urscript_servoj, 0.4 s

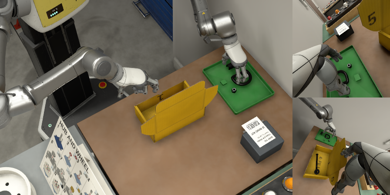R joints 73 54 -69 127 65 -58 37, 565 -30 327, 0 0 -100, 55 84 0, 104, tips 9 -10 133, 26 112 135, 7 113 135, -11 43 72. L joints 24 57 -37 98 43 -55 32, 650 406 94, -5 0 -100, -99 13 5, 90, tips 10 2 133, 26 -104 136, 7 -104 135, -11 -44 71. Torso joints 851. Base. Camera 1268 -539 1646, -42 33 -85, 68 73 -5
servoj([1.2760, 0.9419, -1.2016, 2.2136, 1.1349, -1.0152, 0.6378]) # right
rq_move(0) # right
set_thumb([0.009, -0.010, 0.133]) # right
set_index([0.026, 0.112, 0.135]) # right
set_middle([0.007, 0.113, 0.135]) # right
set_ring([-0.011, 0.043, 0.072]) # right
servoj([0.4233, 0.9966, -0.6454, 1.7106, 0.7506, -0.9518, 0.5538]) # left
rq_move(34) # left
set_thumb([0.010, 0.002, 0.133]) # left
set_index([0.026, -0.104, 0.136]) # left
set_middle([0.007, -0.104, 0.135]) # left
set_ring([-0.011, -0.044, 0.071]) # left
set_torso([0.851])
set_base([0.000, 0.000, 0.0000])

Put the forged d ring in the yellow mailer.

servoj([1.2757, 0.9436, -1.2012, 2.2159, 1.1350, -1.0153, 0.6383]) # right
set_thumb([0.008, -0.010, 0.133]) # right
set_index([0.026, 0.113, 0.135]) # right
set_middle([0.006, 0.113, 0.135]) # right
servoj([0.4450, 0.9967, -0.6544, 1.4913, 0.8879, -0.7551, 0.3178]) # left
rq_move(33) # left
set_thumb([0.010, 0.002, 0.134]) # left
set_ring([-0.011, -0.044, 0.072]) # left
set_base([0.000, 0.000, 0.0002])
